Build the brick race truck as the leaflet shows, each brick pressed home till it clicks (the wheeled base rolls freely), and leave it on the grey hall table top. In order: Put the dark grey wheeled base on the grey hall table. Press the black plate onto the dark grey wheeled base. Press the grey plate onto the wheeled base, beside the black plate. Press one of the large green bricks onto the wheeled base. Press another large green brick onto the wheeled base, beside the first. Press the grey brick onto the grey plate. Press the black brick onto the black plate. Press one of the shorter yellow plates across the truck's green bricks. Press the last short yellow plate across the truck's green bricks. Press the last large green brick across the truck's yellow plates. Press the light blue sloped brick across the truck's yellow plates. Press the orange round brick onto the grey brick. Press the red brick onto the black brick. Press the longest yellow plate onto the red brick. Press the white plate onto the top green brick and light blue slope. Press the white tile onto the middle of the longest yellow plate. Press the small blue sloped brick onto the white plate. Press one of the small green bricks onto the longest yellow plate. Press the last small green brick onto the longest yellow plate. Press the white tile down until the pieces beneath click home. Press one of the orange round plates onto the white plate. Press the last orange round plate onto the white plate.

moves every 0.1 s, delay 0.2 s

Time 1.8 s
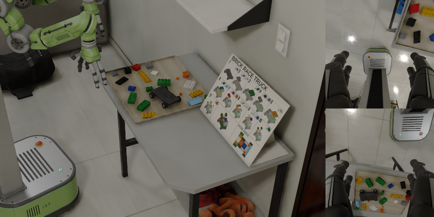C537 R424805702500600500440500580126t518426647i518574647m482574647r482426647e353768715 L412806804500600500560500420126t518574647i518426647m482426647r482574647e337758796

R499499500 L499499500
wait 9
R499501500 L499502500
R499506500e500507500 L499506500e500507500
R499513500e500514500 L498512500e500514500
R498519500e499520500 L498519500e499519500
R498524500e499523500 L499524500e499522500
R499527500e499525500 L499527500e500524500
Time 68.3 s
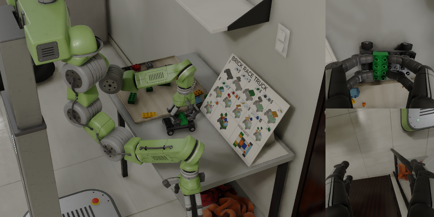C537 R522836549500600500472500596126t518426647i518574647m482574647r482426647e460799586 L521849683499600501404499473026t518522630i518480630m482480630r482521630e446800688

L499500501t500501500i500499500m500499500r500501500
Lt500502500
L498499500t500503500i500497500m500497500r500502500
Lt500503500i500497500m500497500r500503500
Lt500503500i500495500m500495500r500504500
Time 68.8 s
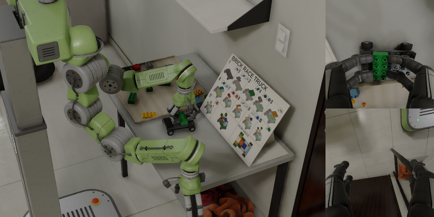C537 R522836549500600500472500596126t518426647i518574647m482574647r482426647e459799586 L521849683499600501404499473027t518523630i518480630m482479630r482522630e446800688

hold
Lt500501501i500497501
L499498501
Lm500499501
Li500499500
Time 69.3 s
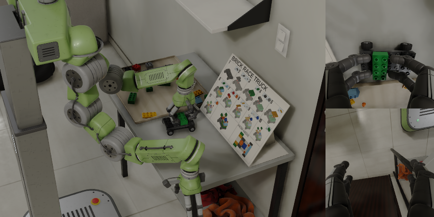C537 R522836549500600500472500596126t518426647i518574647m482574647r482426647e459799586 L521848683499600501404499473036t518527630i518474631m482474630r482526630e446800688

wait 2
L499498500
L499496500t500497500i500503500m500503500r500498500
L499494500t500491500i500509500m500509500r500492500
L499494501t500488500i500512500m500512500r500488500
L498496501t500490500i500511500m500511500r500489500
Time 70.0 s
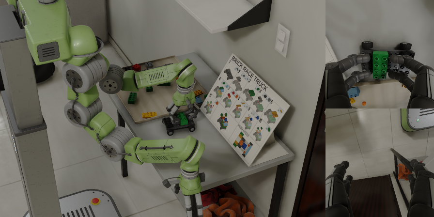C537 R522836549500600500472500596126t518426647i518574647m482574647r482426647e459799586 L521847683499600501404499473031t518524631i518476631m482476631r482524630e446800688

L498498502t500494500i500505500m500506500r500495500
L498499503t500506500m500501499r500499500
Lt500501498i500507496m500508496r500493497
L498500502499500499500t500501500i500502500m500501500r500498500
L498500502t500498499i500502499m500502499r500498499
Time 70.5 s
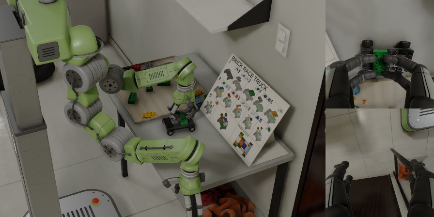C537 R522836549500600500472500596126t518426647i518574647m482574647r482426647e459799586 L521846684499600501404499473016t518518630i518486630m482486630r482514630e446800688

L498500503500501499500t500493497i500508496m500508496r500492496
L498500503t500498500i500499501m500499501r500501501
L498500503t500497499i500503499m500503499r500497499
L498500502t500501502i500495503m500494503r500505503
Li500496502m500496502
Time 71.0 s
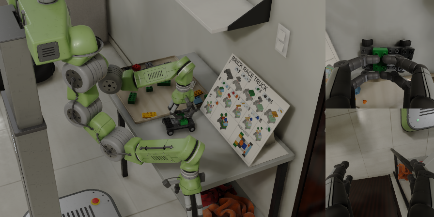C537 R522836549500600500472500596126t518426647i518574647m482574647r482426647e459799586 L521847685500600500404500474006t518513629i518491629m482491629r482510629e445800689

L498500501
L499502501t500500501
L499504501
L498507500
L496511500
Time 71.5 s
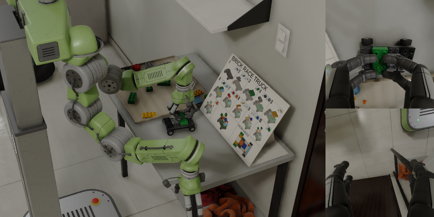C537 R522836549500600500472500596126t518426647i518574647m482574647r482426647e459799586 L521847685500600500404500474009t518513630i518487630m482487630r482513630e445801689

L496514500
L495517500r500501502
L495516501m500499502
L494517500t500502503i500499502
L494518500t500502502m500499502
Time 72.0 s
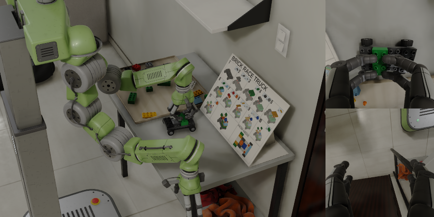C537 R521836549500600500472500596126t518426647i518574647m482574647r482426647e460799586 L521848685502600500404502474008t518512629i518487629m482487629r482512629e445801689

L494517500t500500501i500502500m500502500r500498501
L495512500t500497500i500505499m500505499r500495499
L496505500t500496499i500507497m500507497r500493498
L498497501i500506498
L499489501t500499501i500503500m500503500r500497500
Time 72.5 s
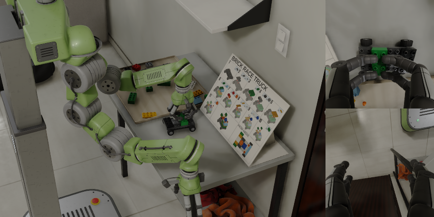C537 R522836549500600500472500596126t518426647i518574647m482574647r482426647e460799586 L520849685500600500404500474000t518508627i518492627m482492627r482507627e445801689

L499485500t500501502i500500502m500500502r500501502
L498488499t500505503i500494504m500494504r500507504
Li500494503r500506503
hold
L499499501m500498501
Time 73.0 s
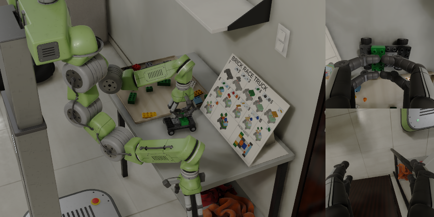C537 R522836549500600500472500596126t518426647i518574647m482574647r482426647e459799586 L520844685500600500404500474006t518512630i518490630m482489630r482511630e445800689

L499499501
Li500499500m500499500r500501500
L498499503t500506500i500493500m500494500r500507500
L497498508500501500500t500512500i500488500m500488500r500512500
L495497517500502500500t500516501i500483500m500484500r500517500
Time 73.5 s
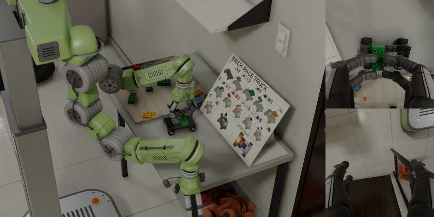C537 R522836549500600500472500596126t518426647i518574647m482574647r482426647e459799586 L520844685500600500404500474011t518514630i518486630m482486630r482514630e445800689

L493496526500503500500t500517504i500482505m500482505r500518505
L491497537500504500500t500515510i500481513m500481513r500519513
L489498546500505500500t500516515i500484515m500484515r500515515
L488499552500506500500
L487499552500506500500i500496505m500496505r500504505
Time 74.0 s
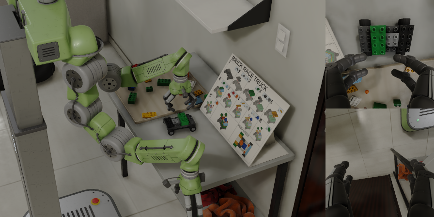C537 R522836549500600500472500596126t518426647i518574647m482574647r482426647e459799586 L517843701500600500402500480063t518539640i518460642m482460642r482540642e443802695

L487500552500506500500t500502502
L487501552501506500500
L488502553501506500500t500500499
L488503552501506500500
L487503552500506500500
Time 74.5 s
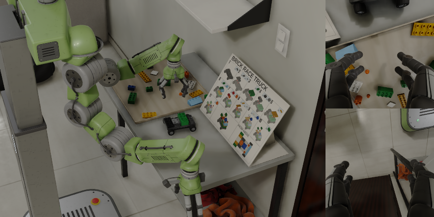C537 R522836549500600500472500596126t518426647i518574647m482574647r482426647e460799586 L510843732500600500400500492073t518545647i518456646m482456647r482544647e440802706

L487504552500506500500
L487504553501506500500
L488504552501506500500
L489504545500505500500
L491503537500504500500
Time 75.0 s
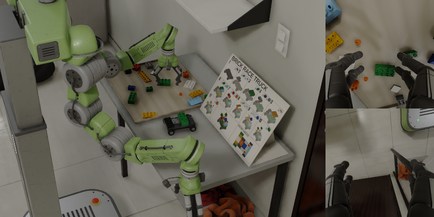C537 R522836549500600500472500596126t518426647i518574647m482574647r482426647e460799586 L504846757500600500400500503072t518544646i518456646m482456647r482544647e439799718

L493502526501503500500
L495501516501502499500
L497501507
hold
hold
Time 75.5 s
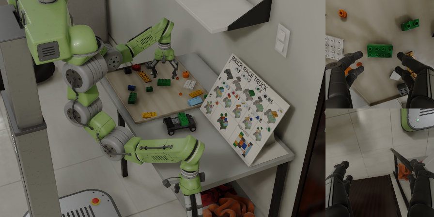C537 R522836549500600500472500596126t518426647i518574647m482574647r482426647e459799586 L501847770500600499400500508072t518544646i518456646m482456647r482544647e439796725

L499499500
hold
L499500500
L499504498
L499508498
L499512498
L500513500
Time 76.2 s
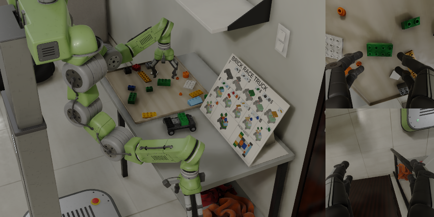C537 R522836549500600500472500596126t518426647i518574647m482574647r482426647e459799586 L501849769500600500400500508072t518544646i518456646m482456647r482544647e439796724

L500512500
L499509500t500496495i500504495m500504495r500496495
L498507500t500492490i500510487m500509487r500490487
L498503500t500489487m500510488
Lt500492497i500504500m500504500r500496500
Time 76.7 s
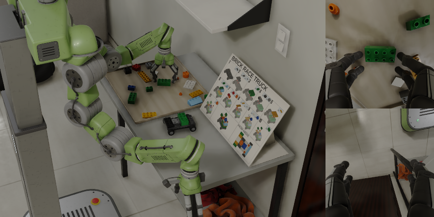C537 R522836549500600500472500596126t518426647i518574647m482574647r482426647e459799586 L501855769500600500400500508067t518542644i518459644m482459645r482541644e439797724

Lt500495504i500507505m500505505r500496505
Lt500494505i500513504m500508505r500492505
Li500516499m500509500r500490500
Lt500491496i500515495m500508496r500492496
L499500500t500490495i500513495
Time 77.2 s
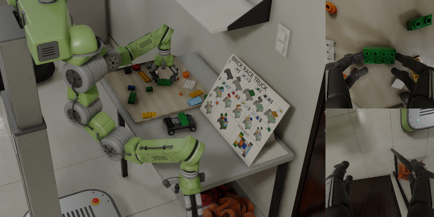C537 R522836549500600500472500596126t518426647i518574647m482574647r482426647e459799586 L501855769500600500400500508059t518538642i518463642m482470641r482530641e439797724

Lm500502497
hold
hold
hold
hold
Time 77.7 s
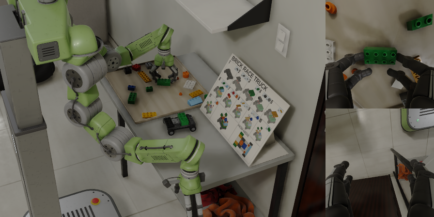C537 R522836549500600500472500596126t518426647i518574647m482574647r482426647e459799586 L501856769500600500400500508058t518537640i518463640m482476637r482524637e439797724

L499499499
hold
hold
L499497500
L499495500
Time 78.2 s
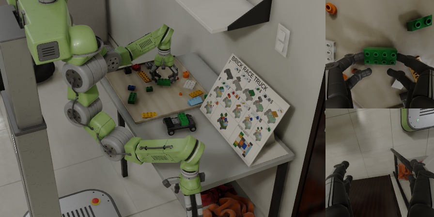C537 R522836549500600500472500596126t518426647i518574647m482574647r482426647e459799586 L501855769500600500400500508058t518538639i518463640m482476637r482524637e439797724

L499492500
L500489499
L501489495500502500500
L503490489500505501500
L507489479500509501500
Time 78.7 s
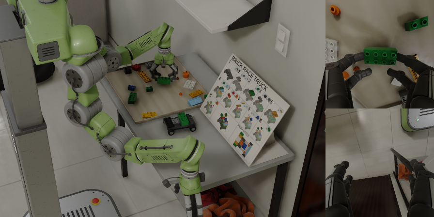C537 R522836549500600500472500596126t518426647i518574647m482574647r482426647e459799586 L501852769500600500400500508058t518538639i518463640m482476637r482524637e439797723

L512488469500514500500
L516487457500519500500
L520486447500523500500
L521488443500525500500
L522490442499525500500
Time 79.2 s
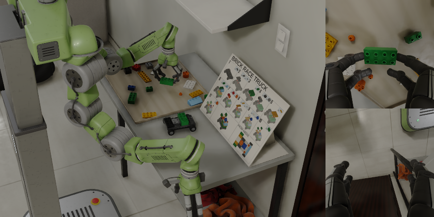C537 R522836549500600500472500596126t518426647i518574647m482574647r482426647e459799586 L509845750500600501407500537058t518538639i518463640m482476637r482524637e442798715

L522492443499525500500
L522493443499525500500
L521495444499524500500
L521496444499524500500
L521498443500525499500
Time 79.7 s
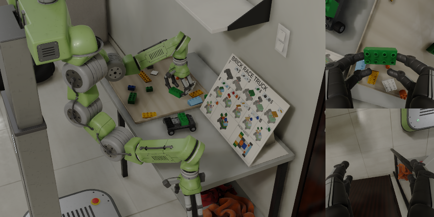C537 R522836549500600500472500596126t518426647i518574647m482574647r482426647e460799586 L520841722500600500430499572058t518538639i518463640m482476637r482524637e448796703

L521498444500524499500
L517499453499520500500
L513499463499516500500
L508500476499511499500
L505500486499507499500
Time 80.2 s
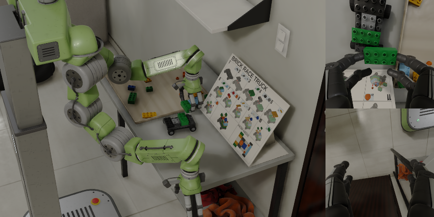C537 R522836549500600500472500596126t518426647i518574647m482574647r482426647e459799586 L532841692499600501467499595058t518538639i518463640m482475637r482524637e456790692

L501500494
hold
hold
hold
hold
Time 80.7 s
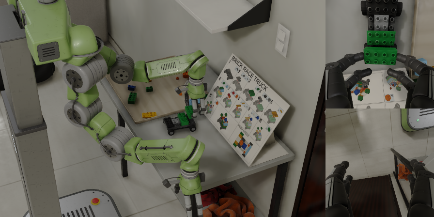C537 R522836549500600500472500596126t518426647i518574647m482574647r482426647e459799586 L534841688500600500473500596058t518538639i518463640m482475637r482524637e457789690

hold
Lt500492498i500513496r500501500
L499499502
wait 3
L498501500499500500500
L498504499498500500500
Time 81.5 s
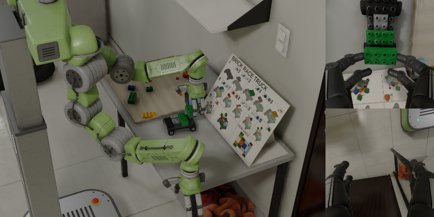C537 R522836549500600500472500596126t518426647i518574647m482574647r482426647e459799586 L534841689500600500473500596058t518538639i518464639m482475637r482525637e457789690

L499508500
L499510500499500499500
L498510500
L498509501
L498507501
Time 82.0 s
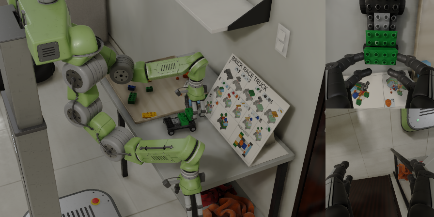C537 R522836549500600500472500596126t518426647i518574647m482574647r482426647e459799586 L534846688500600498473502596058t518538639i518464639m482475637r482525637e456790691

L498505500
hold
L499501500
L499501501
L499501501
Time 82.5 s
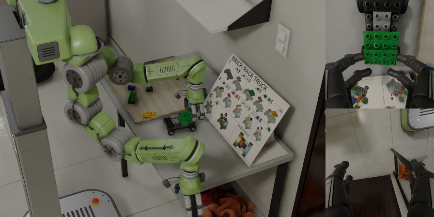C537 R522836549500600500472500596126t518426647i518574647m482574647r482426647e459799586 L533848688500600498473502596058t518538639i518464639m482475637r482525637e456790691

L499502501
L498504500
hold
hold
hold
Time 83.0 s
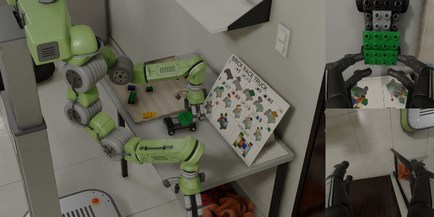C537 R522836549500600500472500596126t518426647i518574647m482574647r482426647e459799586 L534849688501600498473502596058t518538639i518464638m482475637r482525637e456790691

hold
L499501501t500495499i500506499
L499500501t500500501i500500501
L498500500t500501501i500499502m500499502r500501502
L498499500t500502502i500499503m500498503r500502503
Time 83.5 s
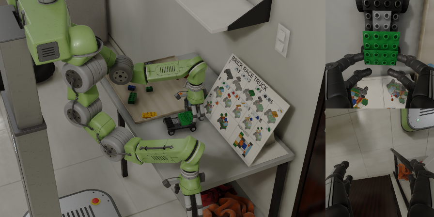C537 R522836549500600500472500596126t518426647i518574647m482574647r482426647e459799586 L534849688500600498473502596060t518539639i518463639m482475637r482525637e456790691

Lt500501503i500499504m500498505r500502505
Lt500503504i500498505m500498505r500502505
L499498500t500503504i500497505m500498504r500502504
L499497500t500504504i500498502m500495503r500505503
Lt500501502m500491502r500509502
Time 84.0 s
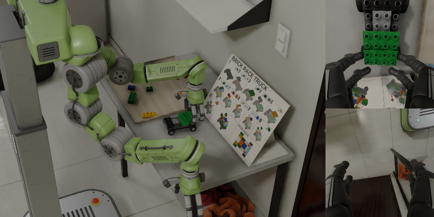C537 R522836549500600500472500596126t518426647i518574647m482574647r482426647e459799586 L534849688500600498473502596067t518543644i518459644m482472643r482529643e456790691

L498497501t500499500m500489501r500510501
Li500499499m500490500r500509500
hold
Li500499500m500496500r500504500
hold
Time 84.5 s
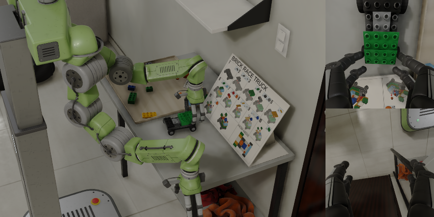C537 R522836549500600500472500596126t518426647i518574647m482574647r482426647e459799586 L533848688500600498473502596068t518543645i518458644m482460645r482540645e456790691

Lr500502500
L499495500
L499490500t500497496i500503496m500502496r500498496
L499487500t500493492i500508489m500507489r500492489
L498488500t500489486i500512486m500511486r500489486
L498493501t500489489i500511489m500511489r500489489
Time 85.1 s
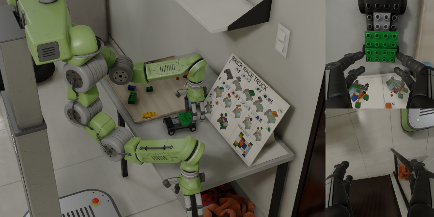C537 R522836549500600500472500596126t518426647i518574647m482574647r482426647e459799586 L534845688501600498473502596062t518540642i518461641m482462641r482539641e456790691

Lt500492493i500505495m500505495r500495495
L499500501501500500500i500503499m500503499r500497499
L499501500t500498500i500503500m500503500r500497500
L498501500t500502504i500504499m500505499r500495499
L498501500t500499503i500513495m500513495r500487495
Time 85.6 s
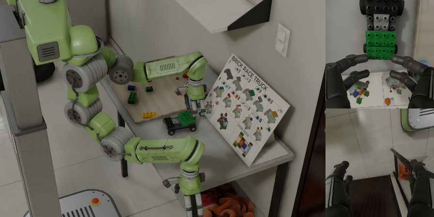C537 R522836549500600500472500596126t518426647i518574647m482574647r482426647e459799586 L534844688500600499473501596040t518528631i518472631m482472631r482528631e456790690

L498502501t500501499i500501500m500501500r500499500
L499502501501500500500t500497497i500498501
L499502501
L498502500
L498502500
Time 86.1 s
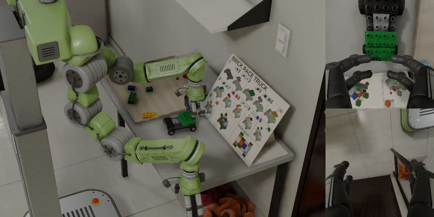C537 R522836549500600500472500596126t518426647i518574647m482574647r482426647e459799586 L533845688500600499473501596036t518527631i518475630m482475630r482525630e456790690

L498503501501500500500m500499500r500501500
L499503501
L499503500
L499503500
L498504501
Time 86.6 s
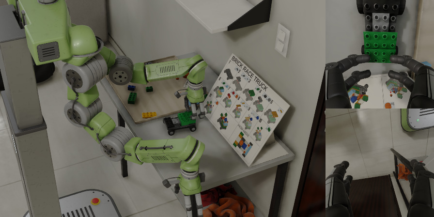C537 R522836549500600500472500596126t518426647i518574647m482574647r482426647e459799586 L533847688500600500473500596036t518526631i518474630m482474631r482526631e456790690

L497508501
L497511501
L496515501i500499502
L495518501t500500502i500499503
L495518501t500500503i500499504
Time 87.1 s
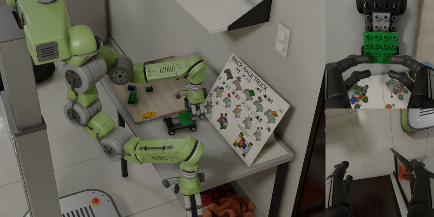C537 R521836549500600500472500596126t518426647i518574647m482574647r482426647e460799586 L533848688500600500473500596035t518526628i518474628m482474631r482526631e456790690

L494518501i500498505
L494518501t500501505i500498506
L494517501i500496507
L495512501t500502506
L496506501t500503506i500494507
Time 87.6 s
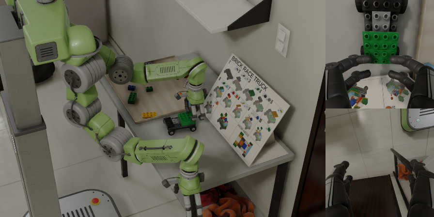C537 R521836549500600500472500596126t518426647i518574647m482574647r482426647e460799586 L534849688500600500473500596032t518525628i518477628m482474631r482526631e457789690

L497498501t500504506i500493507
L498491501
L499489500i500492505
L499490500t500501500i500497501
L498494500t500499497i500502497
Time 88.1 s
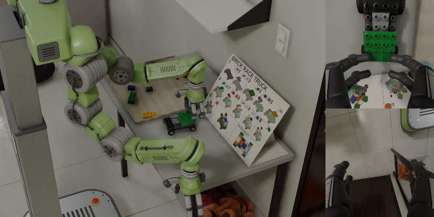C537 R522836549500600500472500596126t518426647i518574647m482574647r482426647e460799586 L533846689499600500473500596041t519528634i518471635m482474631r482526631e457790690

Lt500498496i500504495
hold
hold
L496498505500504500500t500502500i500499500m500498500r500502500
L493497511500508500500t500502500i500498500
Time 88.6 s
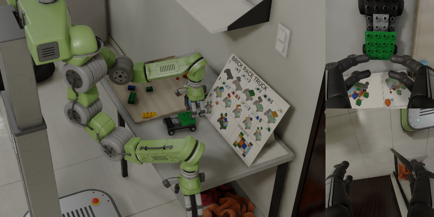C537 R522836549500600500472500596126t518426647i518574647m482574647r482426647e459799586 L533844688500600500473500596036t518526631i518474631m482474631r482526631e456790690

L489497521500515500500
L485498531500523500500i500499500
L479499543500532500500
L474499551500539500500e482514521
L472499555500542500500e482513522
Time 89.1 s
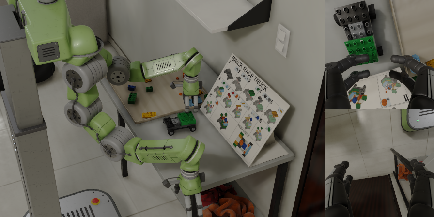C537 R522836549500600500472500596126t518426647i518574647m482574647r482426647e459799586 L527843702500600500508500600040t518528631i518472631m482472631r482528631e451794696

L473500555500542501500e484509522
L473500555500543501500e486506521
L473501555501543500500
L472502556501543500500
L472502556501543500500
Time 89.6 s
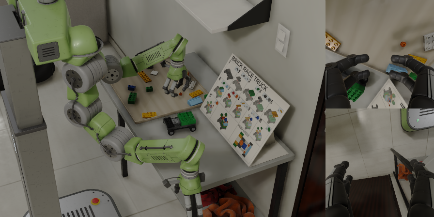C537 R522836549500600500472500596126t518426647i518574647m482574647r482426647e460799586 L513844731501600500576500565040t518528631i518472631m482472631r482528631e441800707

L472502555501543500500
L473503555501543501500
L473503555501542501500
L473504555501542500500
L473504555500543500500
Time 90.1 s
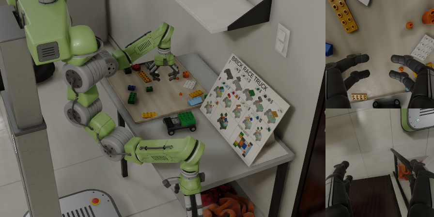C537 R522836549500600500472500596126t518426647i518574647m482574647r482426647e460799586 L498845760500600500600500493040t518528631i518472631m482472631r482528631e435798718

L472504555500543500500
L472504555501543500500
L473504553501541499500
L478503545501535499500
L482503536501528500500
